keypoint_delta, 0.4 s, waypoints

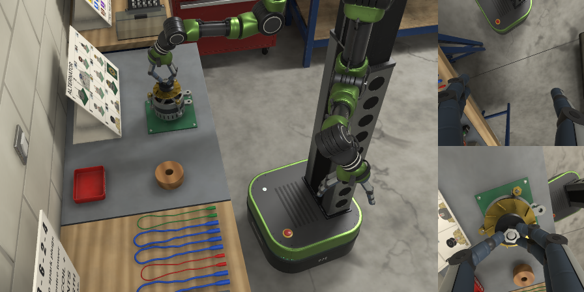R -241 1246 1407, 5 100 0, 100 -5 -6, 16, tips 0 -18 144, 12 16 147, -12 14 146. L 340 1183 814, 0 100 0, 96 0 -28, 126, tips 0 75 145, 12 -74 147, -12 -74 147. Base. Camera 1439, -2 76 65, 100 3 0

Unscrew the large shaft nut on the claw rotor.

R502499504497501517498501469t500496500i500504500m500504500 L500500500
